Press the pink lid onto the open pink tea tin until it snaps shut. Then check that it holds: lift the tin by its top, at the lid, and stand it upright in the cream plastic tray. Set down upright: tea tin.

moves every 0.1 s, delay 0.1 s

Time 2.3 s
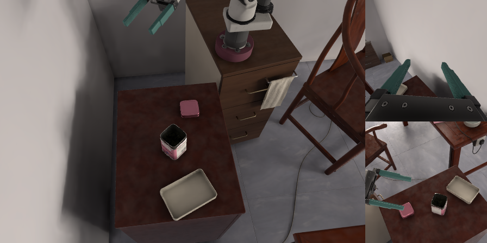C559 R467612393448517417418515555080

hold
R502504500501500498500
R506510501502501494500
R510517502503502489500
R514524503504503485500
R516529503505504483500
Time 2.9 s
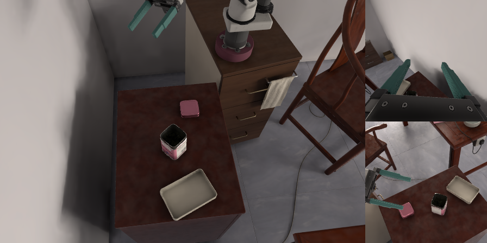C559 R470618393449527419422524558080

R517531503506505483500
R518532503506506483500
R518533503507506483500
R518535504508507484500
R518536504509508485500
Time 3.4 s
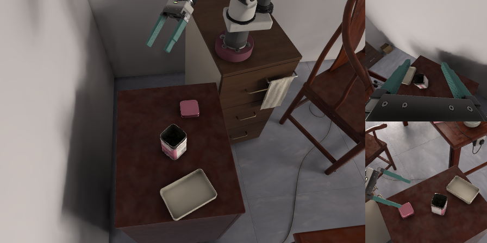C559 R479635395452551429438538569080

R519538504510509486500
R519540505510509487500
R519542505511510488500
R518544505512511490500
R518546506513512493500
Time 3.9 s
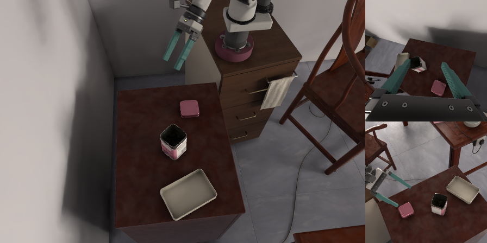C559 R490657398455575452463534587080

R518548507514512496500
R517549507514512499500
R516550507514512502500
R514551507513511506500
R513551506512509510500
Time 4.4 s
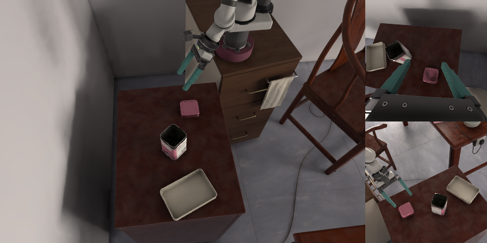C559 R497681401446581479481512597080

R511550505509507513500
R509550504506505516500
R507544503502503515500
R505534502499501512500
R503521501499500507500
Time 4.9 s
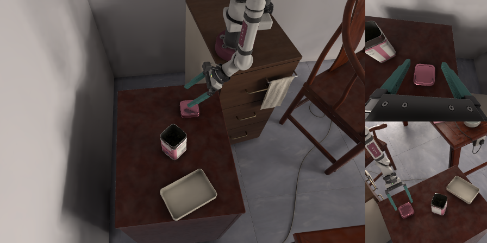C559 R502706403424565491488500599080

R502510501
R501502500500500500500
hold
hold
R500507500
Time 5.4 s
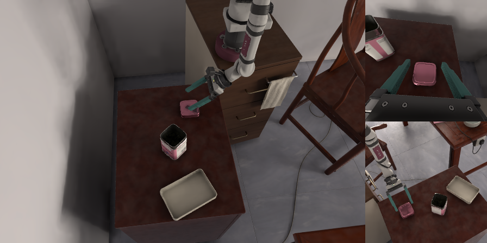C559 R502707403424564491488500599080

R501518501
R502525501
R502525501
R502521500
R501515500
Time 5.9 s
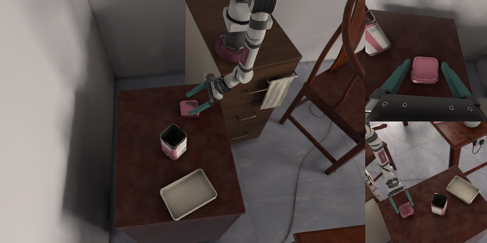C559 R503718403424564491489500599080

R500509500
hold
hold
R500500500500500500480
hold
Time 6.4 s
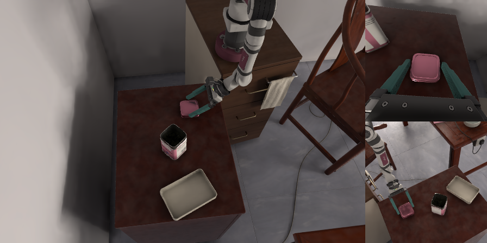C559 R503720403424564491488500599079

hold
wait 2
R500493498
R500483495
R500474492500495500500
R499468489500489500500
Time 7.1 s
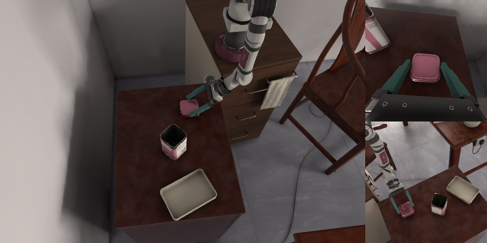C559 R503715402424565491488500599077

R498465486500484500500
R498465483500482501500
R499466480500482501500
R499468476500482501500
R498472472500482500500
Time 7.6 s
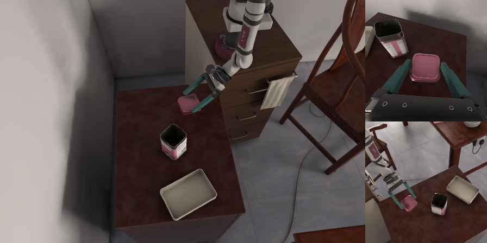C559 R502698393430565469460500591077

R498476468499482500500
R497482465499482500500
R497488463499482500500
R498493466499484500500
R499497473499487500500
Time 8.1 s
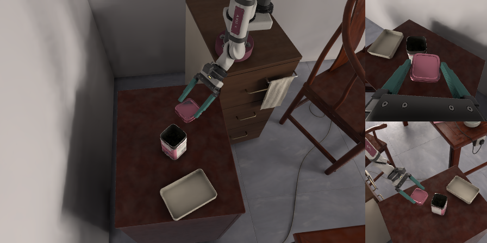C559 R501688376443565449433500574077

R499500483500492500500
hold
hold
R500501499
R494501492
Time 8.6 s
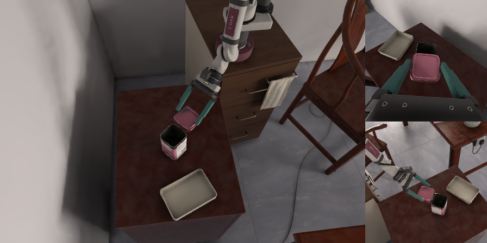C559 R500688370448565444426500567077

R488501485
R482500480
R479500477499500500500
R480501476
R482502479
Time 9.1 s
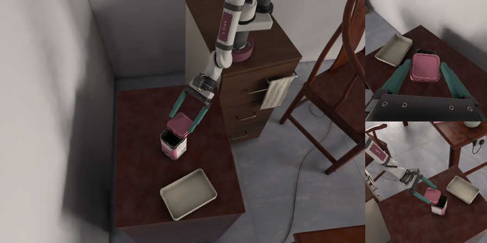C559 R492688361449565444426500567077

R488505486
R494508493
R498507498
hold
hold
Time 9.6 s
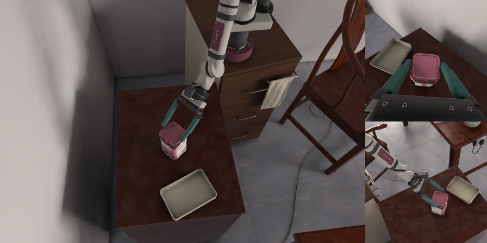C559 R488691356448564443426500567077

R500500500
hold
R500502500
R500504500
R500506500
R500508500
R500511500
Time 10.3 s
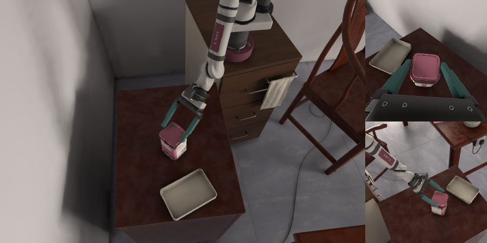C559 R488692356448563443426500568077

R500514500
R500515500
R500500500500500500500
hold
hold
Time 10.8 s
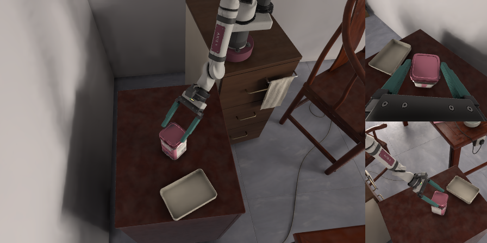C559 R488691356447562442426500568077

hold
hold
R500499501
R500498501501500499500
R500498502502501498500
R500499502
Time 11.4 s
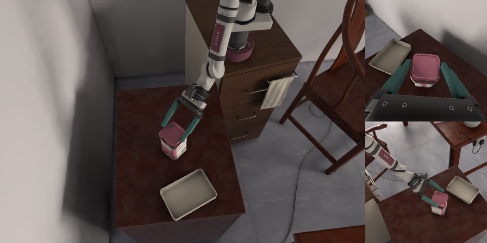C559 R488691356447564443427500568077

hold
hold
hold
R500502500
R500504500
R500506500
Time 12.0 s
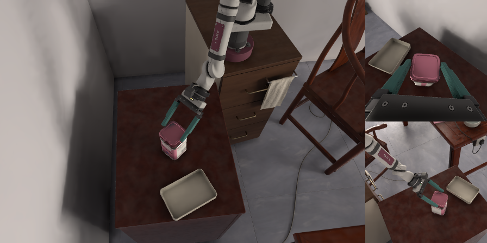C559 R488692357448564444427500568077

R500507500
R500507500
R500507500
R500505500
hold
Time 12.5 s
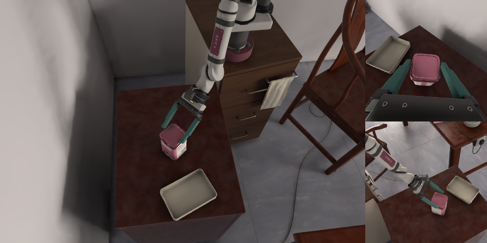C559 R488695357447564444427500568077

hold
R500503501
R500505501
R500507501
R500509500
hold
